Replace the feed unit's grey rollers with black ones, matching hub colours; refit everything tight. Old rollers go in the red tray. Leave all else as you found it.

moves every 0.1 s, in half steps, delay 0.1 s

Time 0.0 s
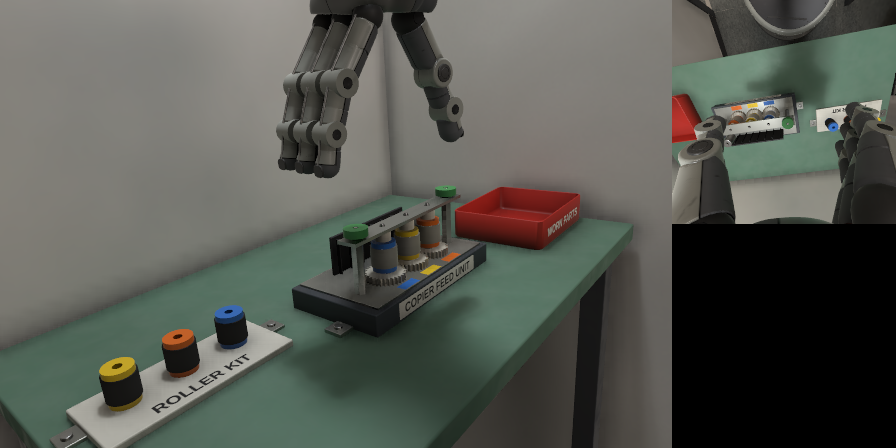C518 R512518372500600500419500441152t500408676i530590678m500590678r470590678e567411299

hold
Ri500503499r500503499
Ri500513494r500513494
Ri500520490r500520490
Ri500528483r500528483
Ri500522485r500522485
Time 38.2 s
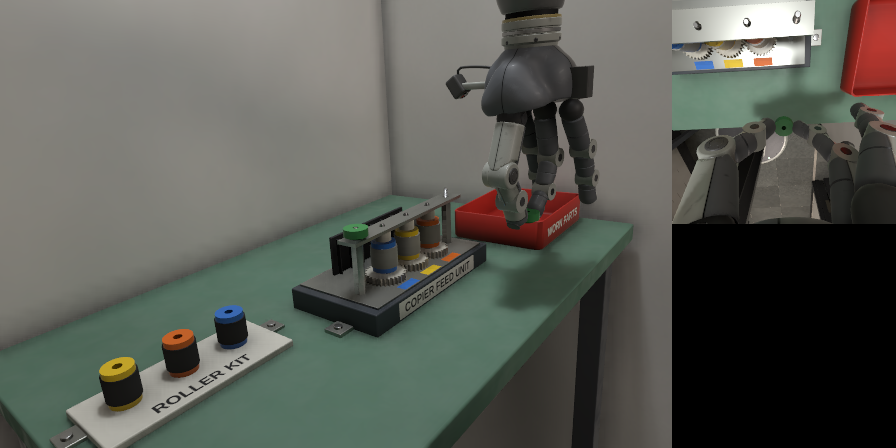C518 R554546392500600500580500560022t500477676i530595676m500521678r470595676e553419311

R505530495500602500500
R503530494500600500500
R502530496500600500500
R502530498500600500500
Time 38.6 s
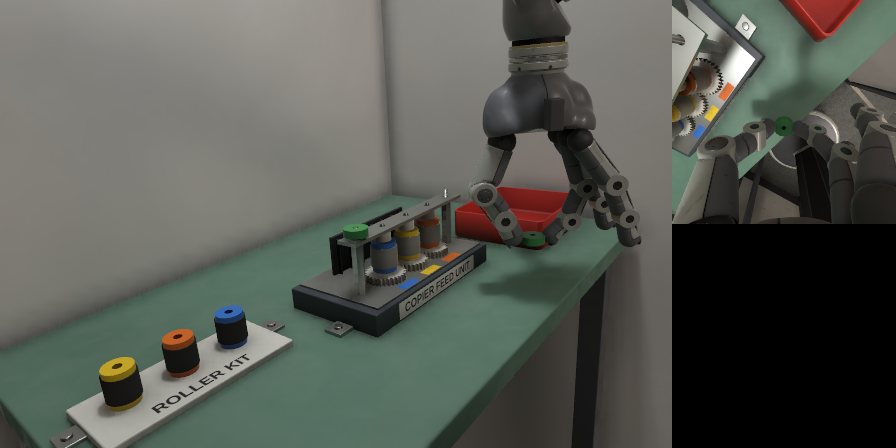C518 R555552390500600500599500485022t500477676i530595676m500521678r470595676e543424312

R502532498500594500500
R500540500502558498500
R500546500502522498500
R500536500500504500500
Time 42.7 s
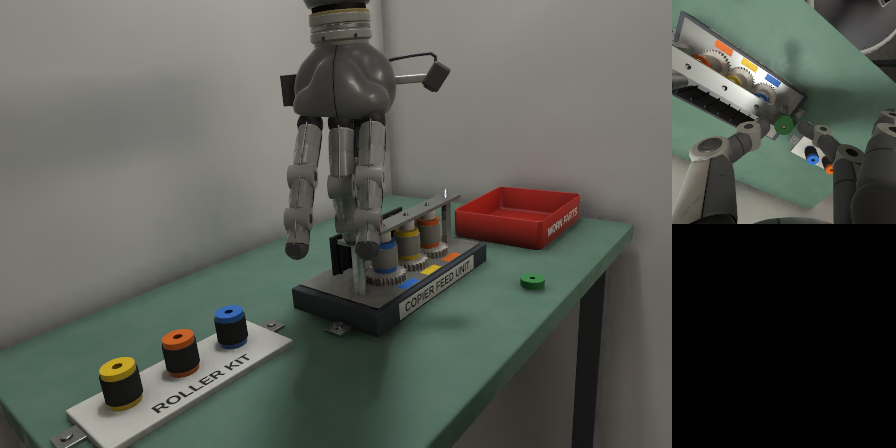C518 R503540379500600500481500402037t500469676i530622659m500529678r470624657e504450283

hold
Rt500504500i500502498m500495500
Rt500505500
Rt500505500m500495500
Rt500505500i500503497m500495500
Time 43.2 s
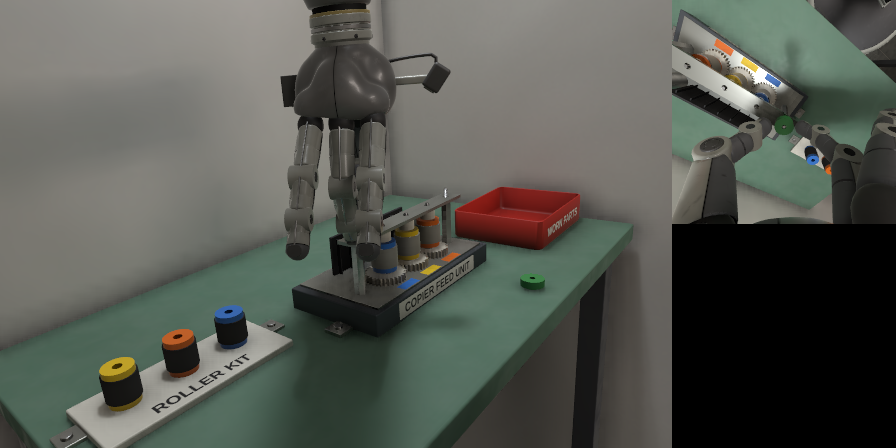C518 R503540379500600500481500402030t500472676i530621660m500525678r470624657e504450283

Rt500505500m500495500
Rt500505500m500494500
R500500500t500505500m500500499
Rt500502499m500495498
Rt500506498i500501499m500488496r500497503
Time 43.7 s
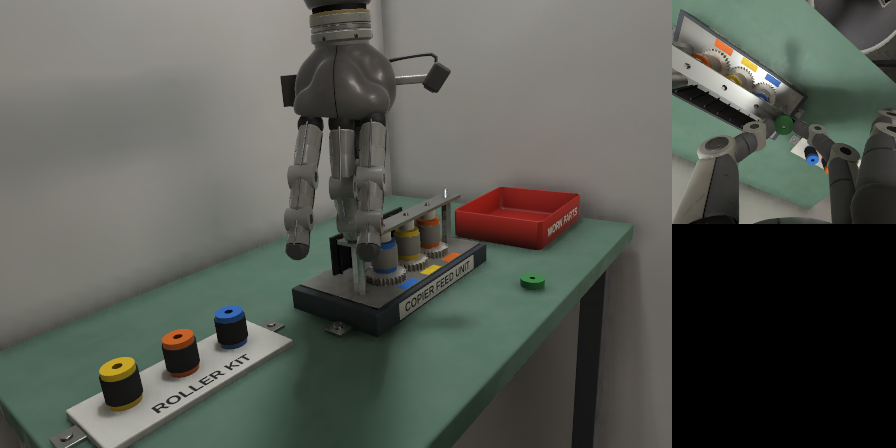C518 R503540379500600500481500402023t500477676i530621661m500523679r470624657e504449283

Rt500510496i500497502m500481493r500494505
R500500500500492500500t500511496i500493505m500481493r500492506
R500500500500450500500i500493505r500492506
R502500500500406500500t500511496i500496503r500492506
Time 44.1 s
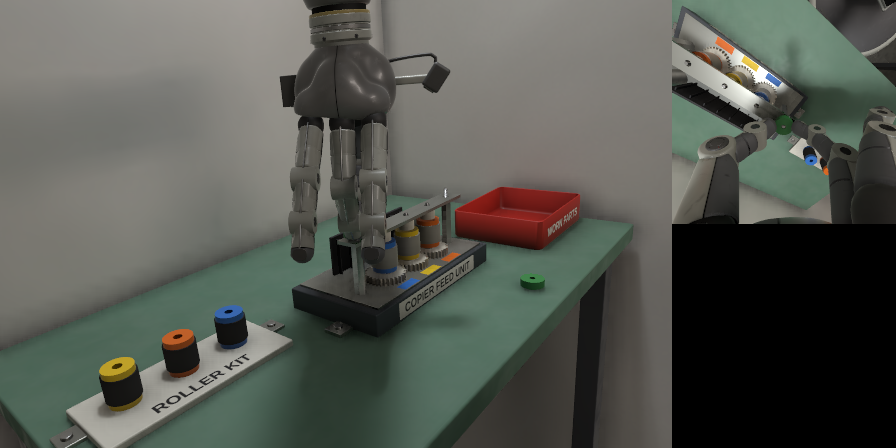C518 R503540379500600500489500401020t500477676i530612668m500520678r470618662e504449283

R502500500500388500500i500499500r500492505
R502500500500386500500i500501499r500492505
R500500500500386500500i500501499r500492505
R502500500500386500500r500493504
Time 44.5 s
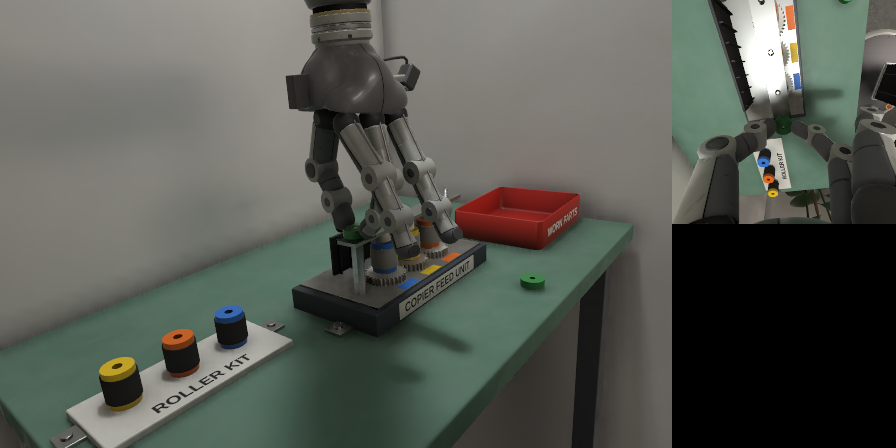C518 R503540379500600500568500427019t500477676i530604673m500520678r470608668e514437287

R502500500500386500500r500493504
R502500500500386498500r500493504
R502500500500386498500
R502502500500386500500t500512496r500494503
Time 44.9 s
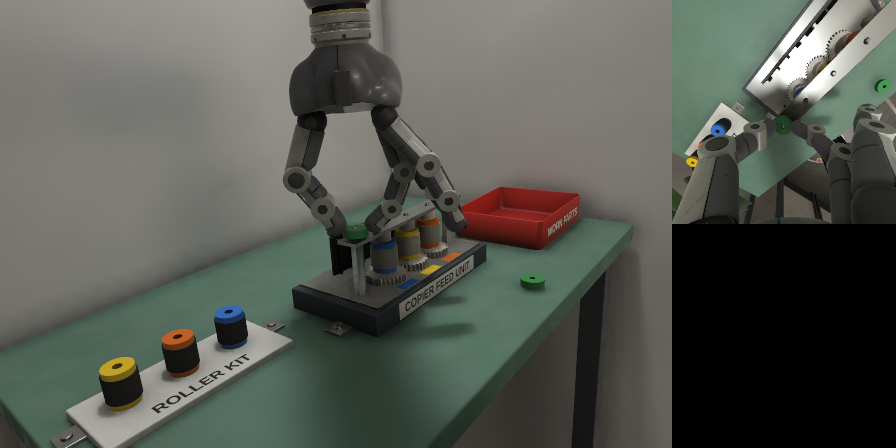C518 R503540380500600500600500507019t500477676i530603673m500519678r470600673e525429293

R502500500498388500500
R502500500498390500500
R502502500500392500500t500510496m500486495
R504502500500392500500t500509497i500506496m500488496r500502499
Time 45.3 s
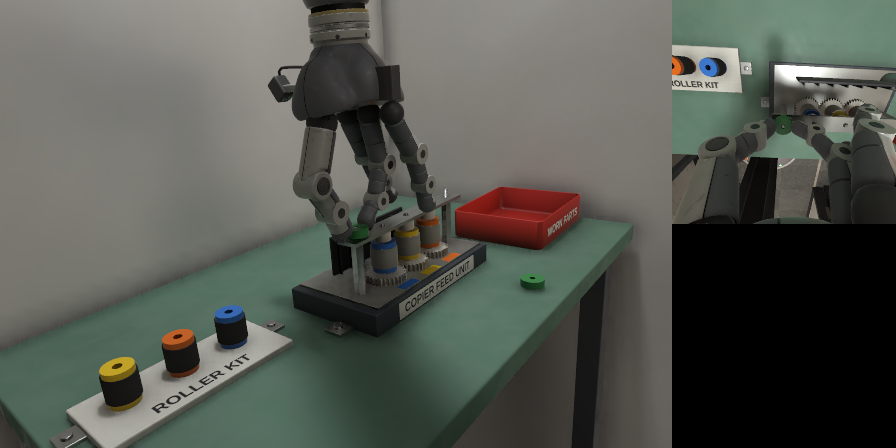C518 R503540380500600500559500581019t500477676i530603673m500519678r470596676e534424298

R502502500500392500500t500507498i500508495m500490497r500504498
R502502500500392500500i500508494r500506497
R504502500500392498500
R504502500500396498500i500505496r500504498e518496514
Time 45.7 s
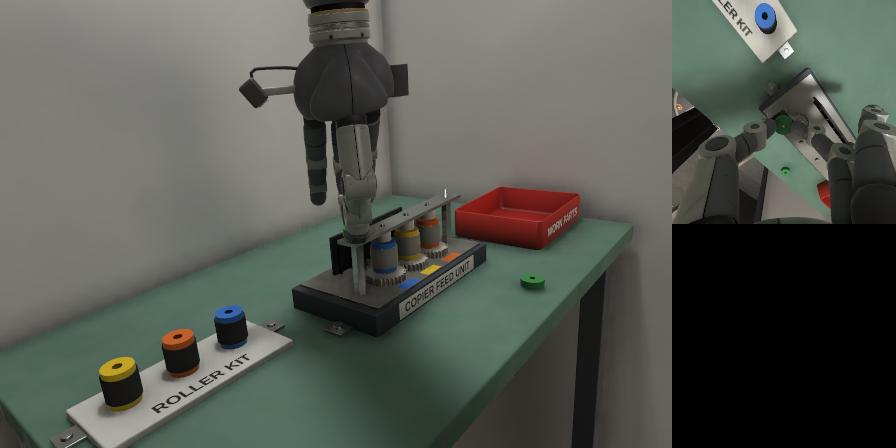C518 R503540380500600500478500598020t500477676i530608671m500520678r470600673e541421303

R502502500500396500500
R502502502500396500500
R504502502500396500500
R502502502500396500500
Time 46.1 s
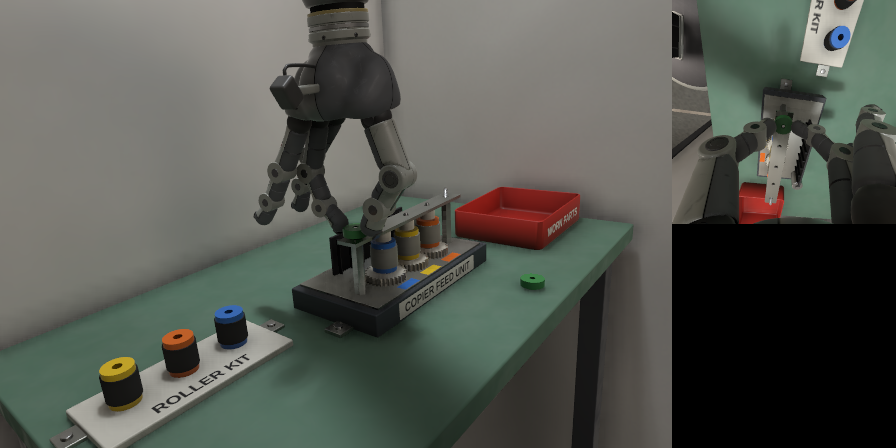C518 R503540379500600500414500551020t500477676i530606671m500520678r470602672e546420306

R502502502500398498500
R502502502500398498500
R502502502500396500500
R502502502500396500500
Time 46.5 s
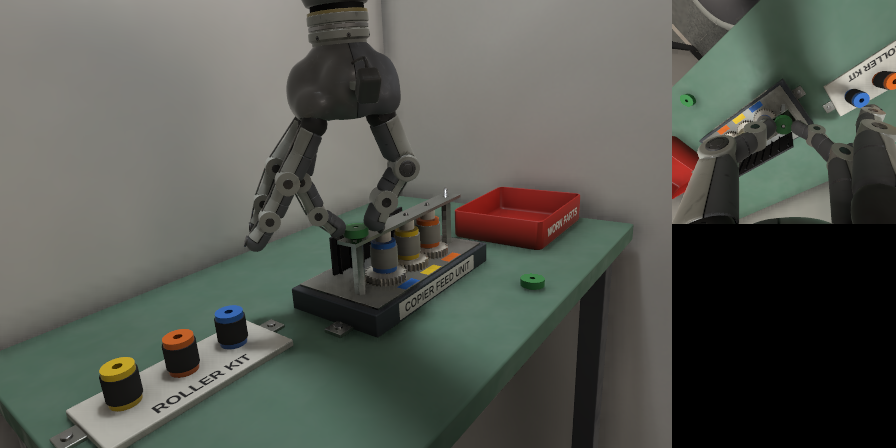C518 R503540379500600500404500473020t500477676i530606671m500520678r470602672e551420309

R502502502500396500500e511500511
R502502500500396500500
R500502500500398500500
R500502502500398498500
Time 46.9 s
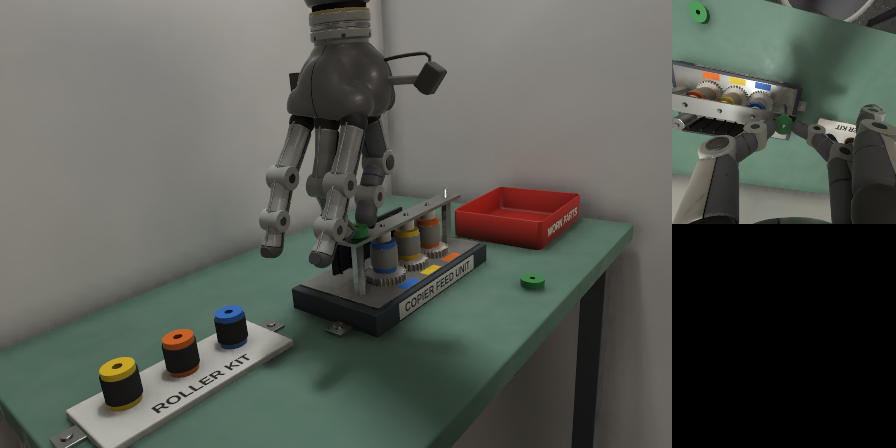C518 R503540379500600501454500411020t500477676i530606671m500520678r470602672e554419312

R500502500500396498500
R502502500500412500500
R502502500498454500500
R500502500
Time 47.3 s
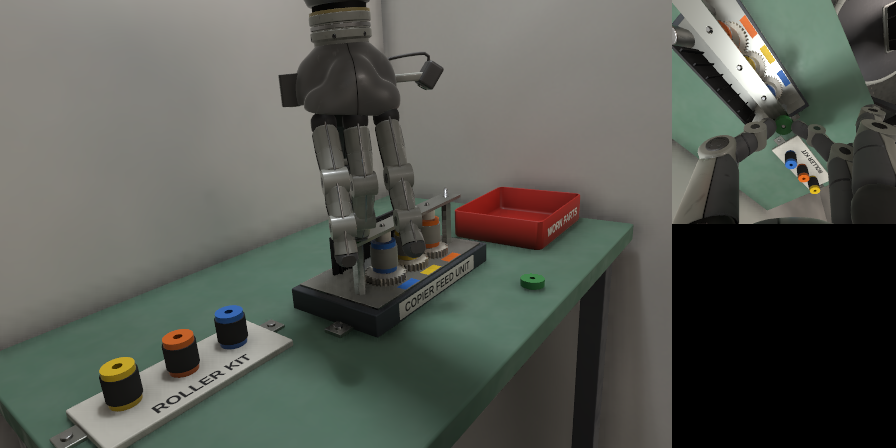C518 R503540379500600500521500402020t500477676i530606671m500520678r470602672e558419315

R500502500500500500500
hold
hold
R500502500500502500500t500504499i500504497m500493498r500501500
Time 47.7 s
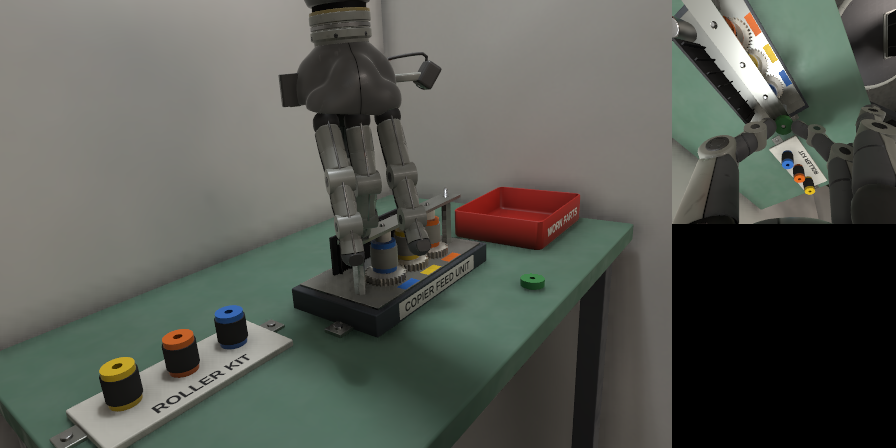C518 R503540379500600500523500403020t500477676i530606671m500520678r470602672e558420315

R500502500500504500500t500501500i500501499m500499500r500501500
R500502500500504500500t500499500i500501500m500501500r500499500
R500502500500512500500t500497500m500503500r500499500
R500500498500546500500t500496500m500503500
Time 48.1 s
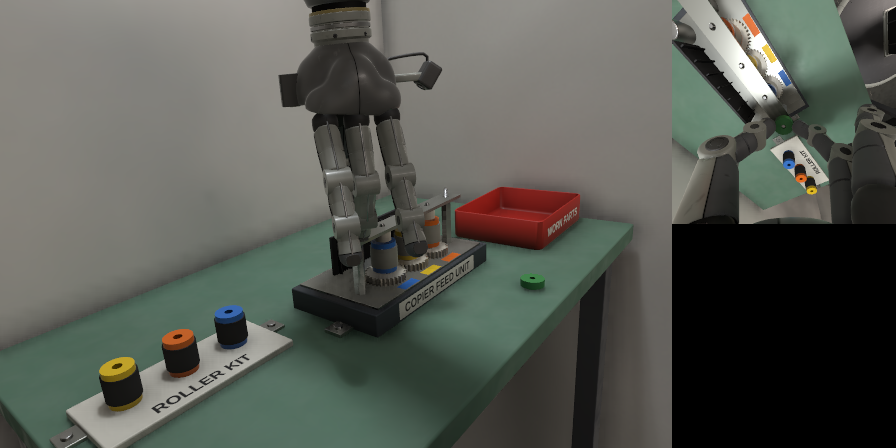C518 R503540379500600500520500402023t500476676i530605672m500522679r470602672e558420315

R500498498500584500500t500495500i500505497m500505500r500504498
R498498500500602500500t500496500i500511492r500512493
R498498502500604500500i500512491r500517489
R500500502500604500500t500499500i500512490r500515489
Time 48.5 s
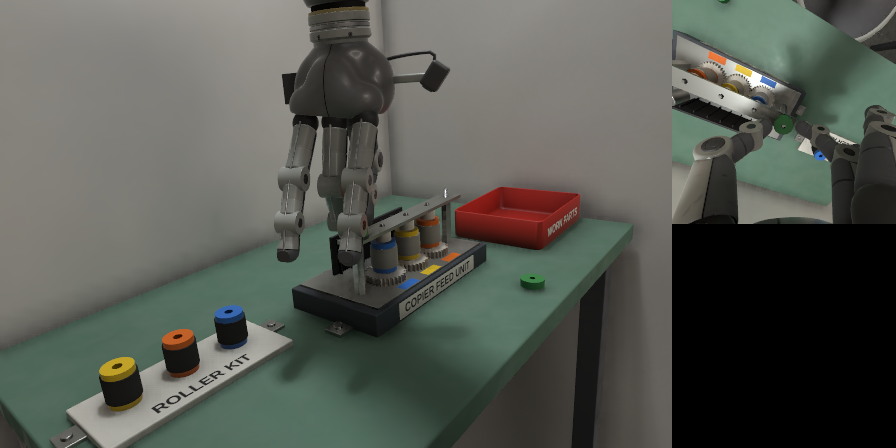C518 R503540379500600500457500410032t500471676i530612667m500527679r470610668e556419313

R500500500500604500500i500509493r500511492
R500500500500604500500i500506495r500506495e478502482
R500500500500604500500i500504497r500503497
R500500500500604500500
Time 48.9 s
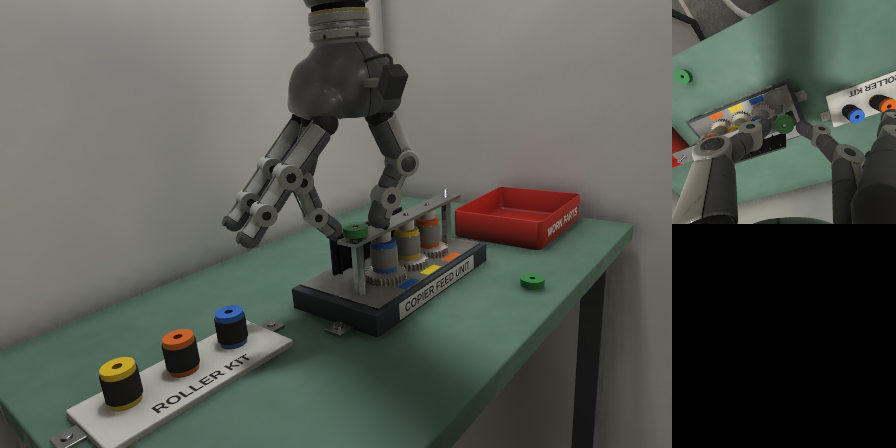C518 R503540379500600500405500469033t500471676i530624658m500527679r470623658e551420310

R500500500500602500500r500503497
R500500500500602500500r500503497
R500500500500604500500r500503497
R502500500500604500500i500501499
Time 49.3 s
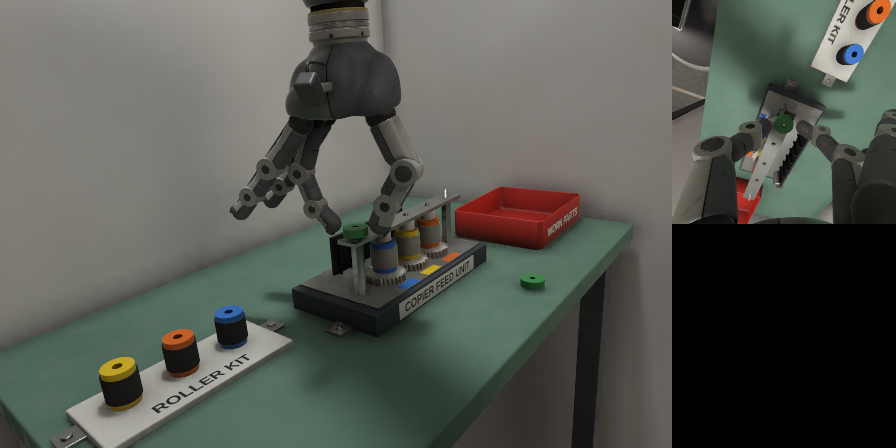C518 R503540380500600500412500548033t500471676i530624658m500527679r470619662e547420307

R502500500500604500500r500506495
R500500500500604500500r500507494e472506481
R500500500500604500500r500508493
R500500500500606500500i500502498r500503497
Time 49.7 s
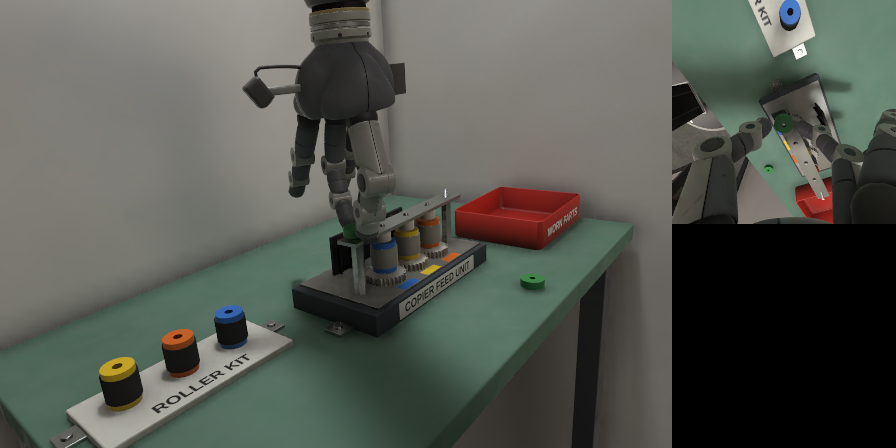C518 R503540380500600500474500597033t500471676i530623658m500527679r470623659e542421304

R502500500500608500500
R502500500500610500500
R500500500500608500500
R500500500500608500500
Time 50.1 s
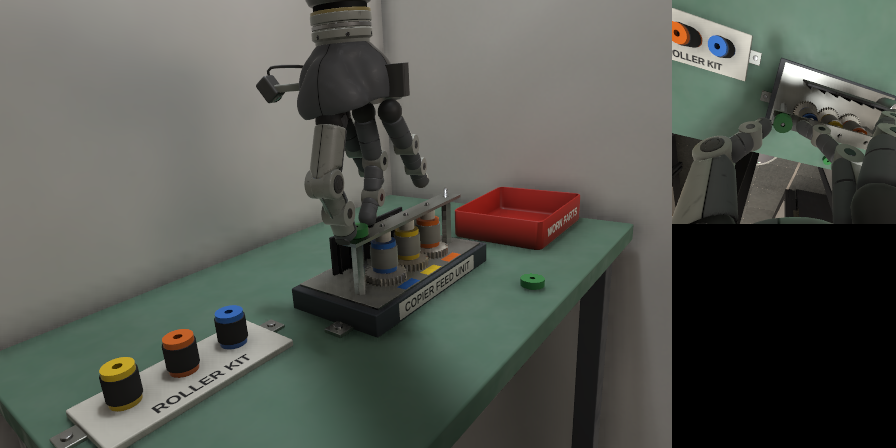C518 R503540380500600500556500583033t500471676i530623659m500527679r470624657e536423300

R500500498500610500500e461518474
R500500498500612500500
R500500500500612498500
R500500500500614498500
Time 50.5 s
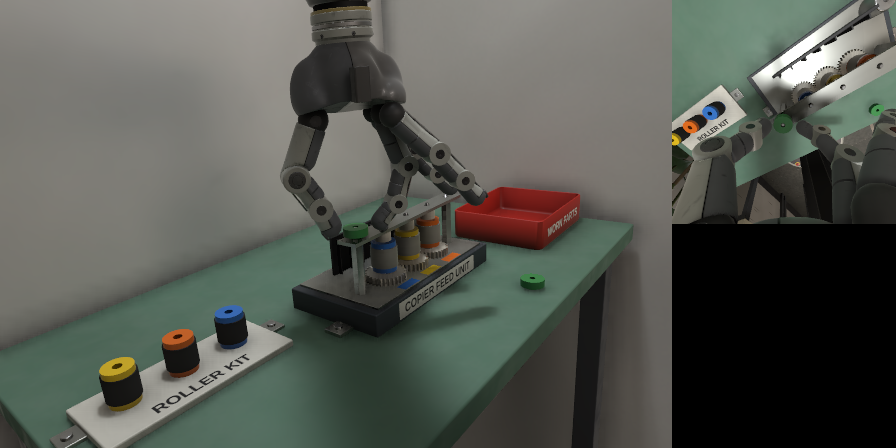C518 R503540379500600500599500511033t500471676i530623659m500527679r470624657e528427295

R500502500500614500500
R500502498500614500500
R500500500500614500500
R500500500500612498500
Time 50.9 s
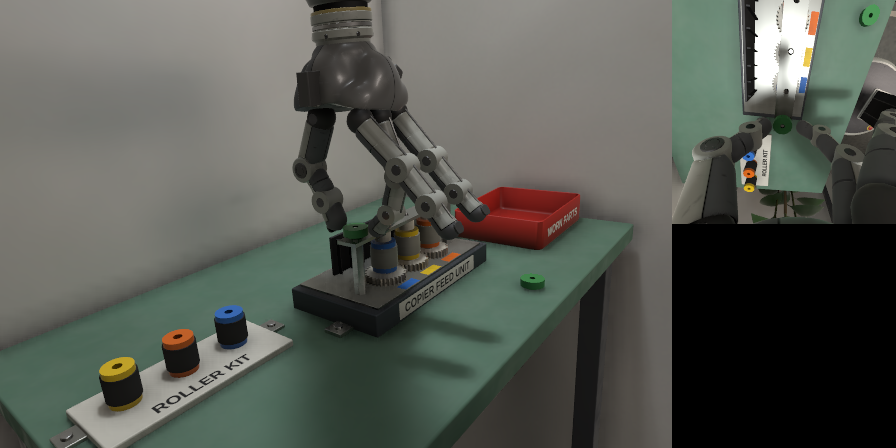C518 R503540379500600500571500429033t500471676i530623659m500527679r470624657e518434289

R500502500500612498500
R498504500500614500500
R498504500500592500500
R500502500500544500500
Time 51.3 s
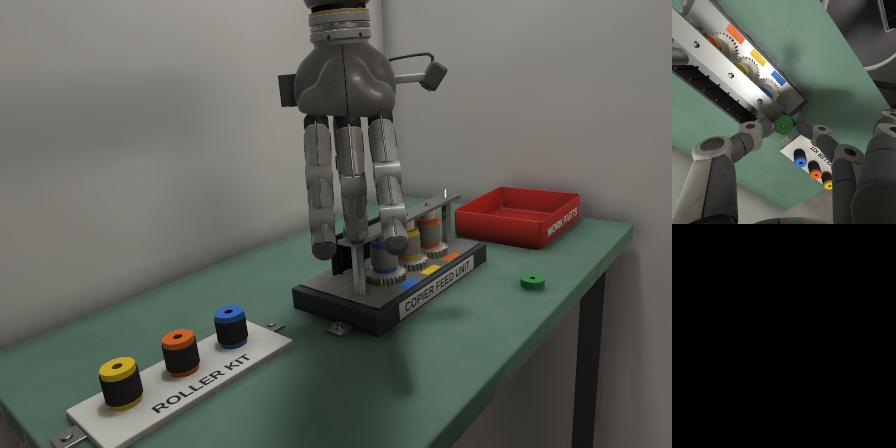C518 R503540379500600500492500400033t500471676i530623659m500527679r470624657e507445284

R502500500500510500500
hold
hold
Rt500506500i500502498m500494500
R500500500
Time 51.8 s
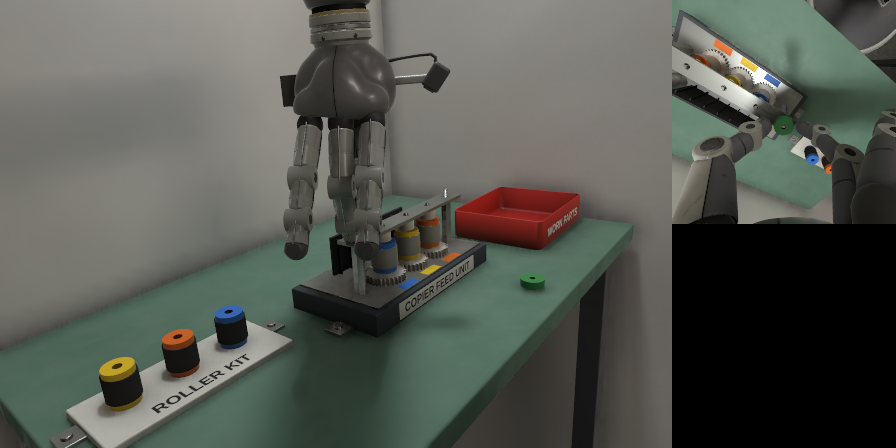C518 R503540379500600500481500402033t500471676i530623659m500527679r470624657e504448283

Rt500506500m500494500
Rt500501499m500494499
Rt500503499m500495498
Rt500508497i500499500m500489496r500495504
Rt500513496i500496504m500483493r500493506
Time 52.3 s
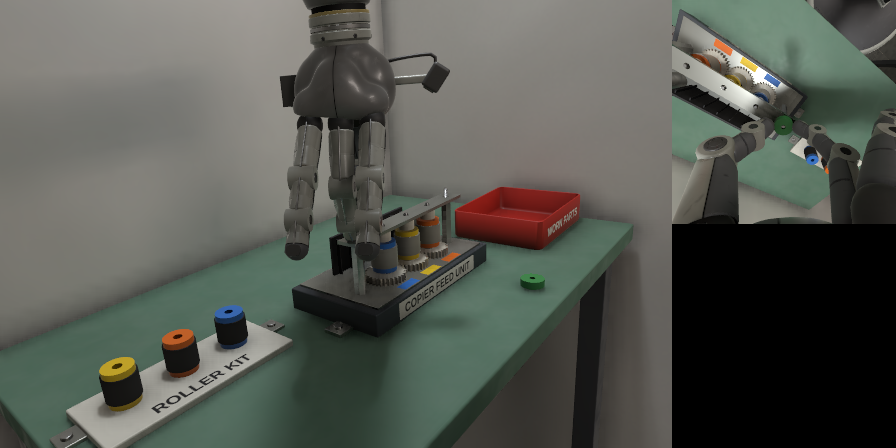C518 R503540379500600500481500402024t500475676i530622660m500522678r470624657e504448283

Ri500493506m500482493r500493506
R500500500500478500500i500493505r500492506
R500500500500432500500t500512496i500493505r500492506
R502500500500396500500i500493505r500492506
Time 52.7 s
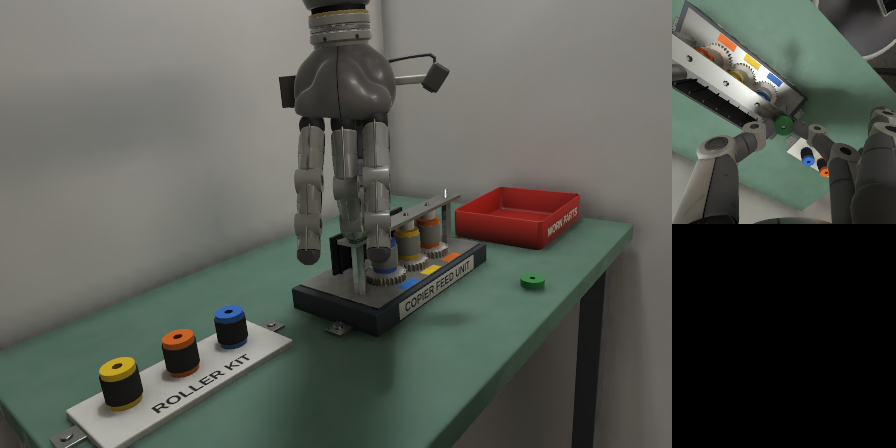C518 R503540379500600500496500400021t500476676i530613666m500521678r470615664e505447283

R502500500500386500500i500493505r500492505
R502500500500386500500r500492505
R502500500500386500500i500498501r500492505
R502500500500384500500i500501499r500492505
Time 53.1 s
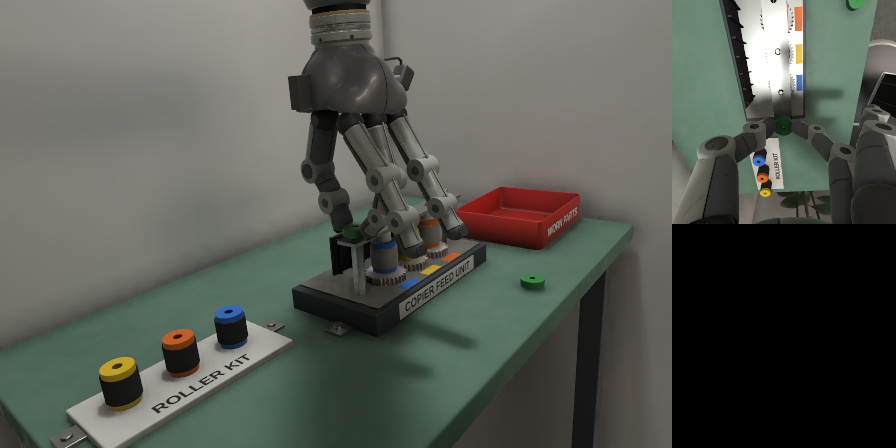C518 R503540379500600500574500433021t500476676i530606671m500520678r470606671e516436288

R502500500500386500500
R502500500500386500500i500498501
R502500500500386498500
R502500500500386498500i500496502
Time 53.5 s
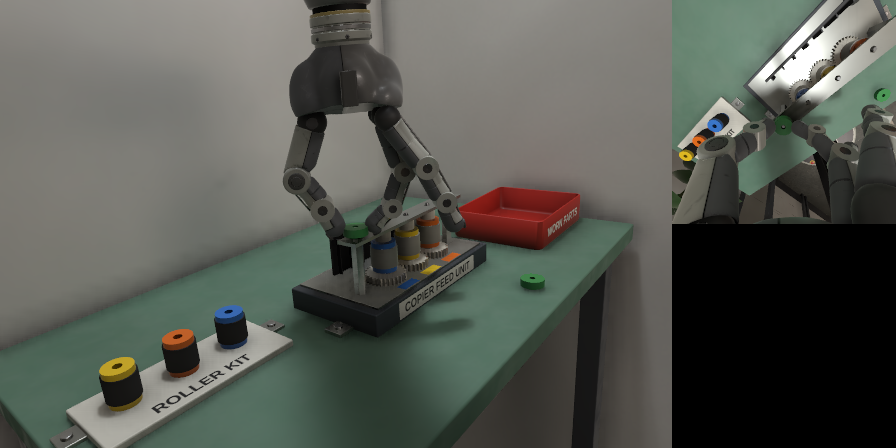C518 R503540380500600500599500516021t500476676i530606671m500520678r470599675e527428294

R502500500498388500500i500496502
R504500500498390500500
R504500500500392500500i500496502
R502500500500392500500
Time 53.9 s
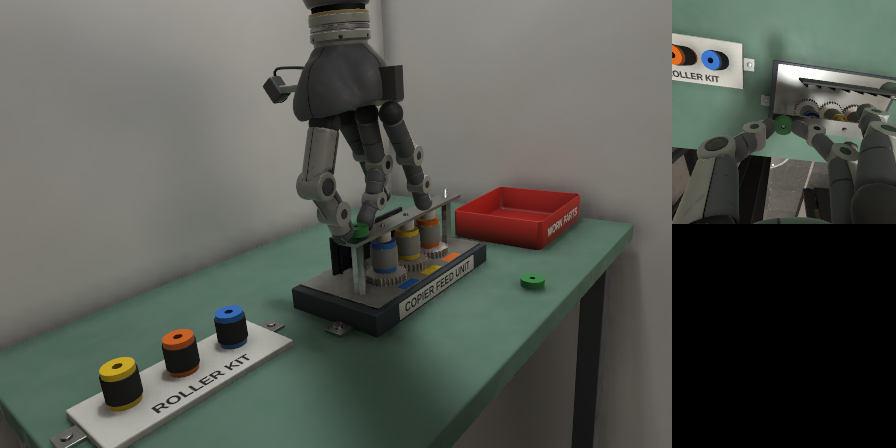C518 R503540380500600500551500586021t500476676i530602673m500520678r470599675e535424299

R504500500500392500500
R504500500500392500500i500497501
R502500500500394500500e518496514
R502500500500396498500
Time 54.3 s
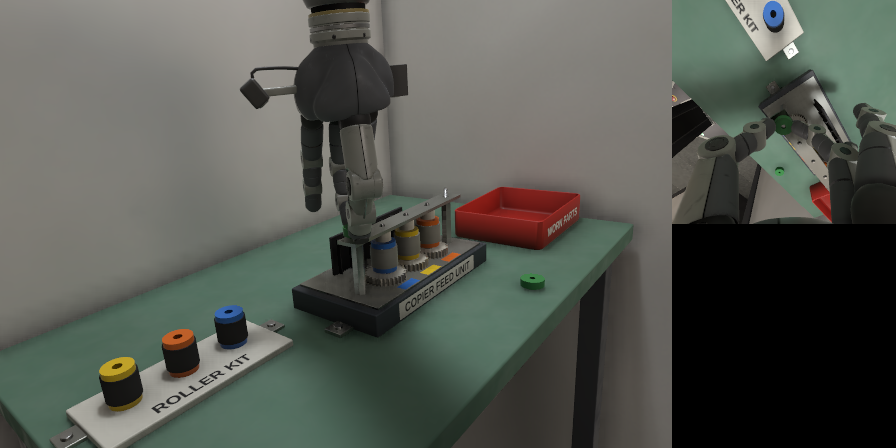C518 R503540380499600500470500595021t500477676i530598675m500520678r470599675e542421303

R502500500500396498500i500497501
R504500502500396500500
R504500502500396500500
R502500500500396500500
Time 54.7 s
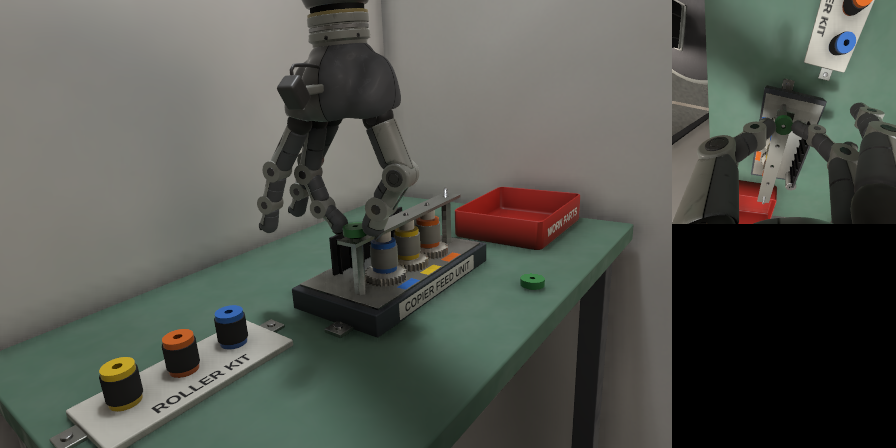C518 R503540379500600500410500544021t500477676i530595676m500521678r470599675e546420306

R502500500500398500500
R502500500500398500500
R502500500500396500500
R502500500500396500500
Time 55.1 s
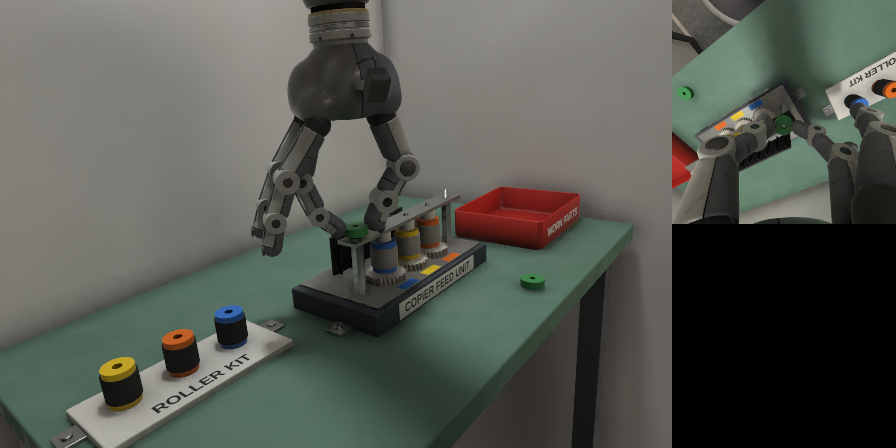C518 R503540379500600500406500465020t500477676i530595676m500521678r470599675e551420310

R502500500500396500500
R502500500500396500500
R502500500500396500500
R502502500500396500500e511500511
